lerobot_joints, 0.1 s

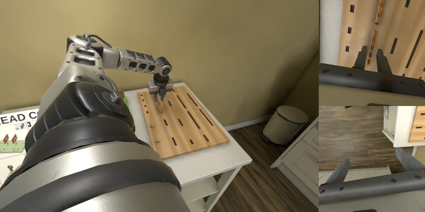R joints 115 5 -89 81 114 -97 77, 401 46 347, 0 0 -100, 0 100 0, 110. L joints 40 91 -61 85 77 -65 -100, 340 622 78, 4 25 -97, 99 -17 0, 24. Torso joints 405. Base. Head 64 39. Camera 78 77 519, 34 70 -63, 90 -44 0
{"right_j1.pos": 114.9, "right_j2.pos": 5.0, "right_j3.pos": -89.3, "right_j4.pos": 80.6, "right_j5.pos": 114.1, "right_j6.pos": -96.6, "right_j7.pos": 77.3, "right_grip.pos": 100, "left_j1.pos": 39.9, "left_j2.pos": 90.7, "left_j3.pos": -61.4, "left_j4.pos": 84.7, "left_j5.pos": 76.9, "left_j6.pos": -65.3, "left_j7.pos": -100.0, "left_grip.pos": 22, "t1.pos": 404.6, "forward.pos": 0.0, "left.pos": 0.0, "turn_left.pos": 0.0, "pan.pos": 64.1, "tilt.pos": 38.9}

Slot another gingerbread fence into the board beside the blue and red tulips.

{"right_j1.pos": 114.9, "right_j2.pos": 5.0, "right_j3.pos": -89.3, "right_j4.pos": 80.5, "right_j5.pos": 114.1, "right_j6.pos": -96.7, "right_j7.pos": 77.2, "right_grip.pos": 100, "left_j1.pos": 39.2, "left_j2.pos": 89.8, "left_j3.pos": -61.9, "left_j4.pos": 83.9, "left_j5.pos": 76.4, "left_j6.pos": -64.1, "left_j7.pos": -99.7, "left_grip.pos": 22, "t1.pos": 404.6, "forward.pos": -0.1, "left.pos": 0.0, "turn_left.pos": 0.0, "pan.pos": 64.0, "tilt.pos": 38.9}
